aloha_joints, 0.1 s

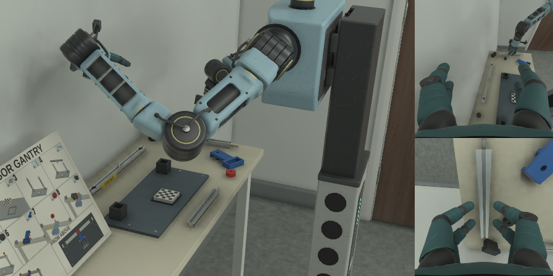R joints 23 63 -56 111 48 -67 -48, 398 -281 44, 15 1 -99, -8 100 0, 32, tips 19 -24 131, 19 24 131, -19 24 131, -19 -24 131. L joints 31 49 -3 98 -73 86 -146, 508 229 404, 25 -85 -46, -97 -22 -11, 112, tips 19 66 131, 19 -66 131, -19 -66 131, -19 66 131. Torso joints 753. Base. Camera -283 1666 924, 30 -87 -40, -94 -34 4
[0.547, 0.850, -0.060, 1.714, -1.277, 1.494, -2.542, 1.00, 0.019, 0.066, 0.131, 0.019, -0.066, 0.131, -0.019, -0.066, 0.131, -0.019, 0.066, 0.131, 0.403, 1.099, -0.984, 1.940, 0.840, -1.167, -0.834, 0.28, 0.019, -0.024, 0.131, 0.019, 0.024, 0.131, -0.019, 0.024, 0.131, -0.019, -0.024, 0.131, 0.753, 0.000, 0.000, 0.000]

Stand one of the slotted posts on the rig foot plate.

[0.546, 0.850, -0.060, 1.714, -1.276, 1.494, -2.542, 1.00, 0.019, 0.066, 0.131, 0.019, -0.066, 0.131, -0.019, -0.066, 0.131, -0.019, 0.066, 0.131, 0.384, 1.053, -1.005, 1.870, 0.800, -1.113, -0.844, 0.29, 0.019, -0.024, 0.132, 0.019, 0.024, 0.131, -0.019, 0.024, 0.131, -0.019, -0.024, 0.131, 0.753, 0.000, 0.000, 0.000]
